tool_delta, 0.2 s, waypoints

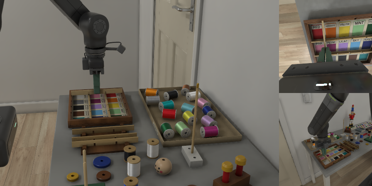R -143 427 1075, 0 100 0, 17 0 -99, 3. Base. Camera 471, 0 38 93, 100 -1 0

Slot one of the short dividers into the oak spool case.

R501500504500500500497 B500500500
